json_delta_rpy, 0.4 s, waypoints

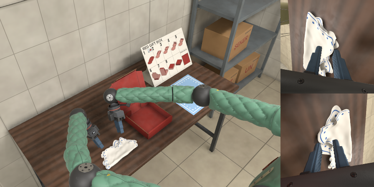R 881 77 63, -51 19 -84, -85 3 53, 24. L 881 223 61, -53 -16 -83, 85 -3 -53, 24. Base. Camera 128 654 1214, 53 -52 -68, -70 -71 0

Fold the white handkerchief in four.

{"right": {"position": {"x": -0.1, "y": 0.0, "z": -0.2}, "rotation": {"roll": 0.1, "pitch": -0.3, "yaw": 0.0}}, "left": {"position": {"x": -0.1, "y": -1.1, "z": 1.2}, "rotation": {"roll": 0.4, "pitch": -0.4, "yaw": 0.0}, "grip": 0.21}, "base": {"forward": -0.8, "left": 0.5, "turn_left": 0.0}}
